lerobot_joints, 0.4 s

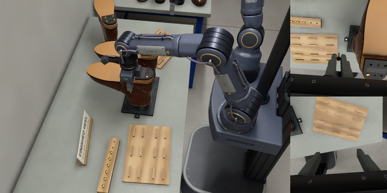R joints 7 13 2 90 -21 75 0, 441 -323 293, 0 1 -100, 1 -100 -1, 82. L joints -16 27 -12 85 -15 72 18, 499 211 266, 0 0 -100, 13 -99 0, 9. Torso joints 478. Base. Camera 211 971 1189, 18 -61 -77, -96 -27 -1
{"right_j1.pos": 7.2, "right_j2.pos": 13.2, "right_j3.pos": 2.0, "right_j4.pos": 90.4, "right_j5.pos": -20.8, "right_j6.pos": 75.3, "right_j7.pos": -0.5, "right_grip.pos": 75, "left_j1.pos": -16.2, "left_j2.pos": 26.7, "left_j3.pos": -12.0, "left_j4.pos": 84.6, "left_j5.pos": -15.4, "left_j6.pos": 71.7, "left_j7.pos": 17.7, "left_grip.pos": 8, "t1.pos": 478.1, "forward.pos": 0.0, "left.pos": 0.0, "turn_left.pos": 0.0}

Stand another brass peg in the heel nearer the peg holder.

{"right_j1.pos": 7.2, "right_j2.pos": 13.2, "right_j3.pos": 2.0, "right_j4.pos": 90.4, "right_j5.pos": -20.8, "right_j6.pos": 75.3, "right_j7.pos": -0.5, "right_grip.pos": 75, "left_j1.pos": -27.9, "left_j2.pos": 26.6, "left_j3.pos": -8.8, "left_j4.pos": 83.7, "left_j5.pos": -15.1, "left_j6.pos": 77.5, "left_j7.pos": 31.3, "left_grip.pos": 0, "t1.pos": 478.0, "forward.pos": 0.1, "left.pos": -0.1, "turn_left.pos": 0.0}
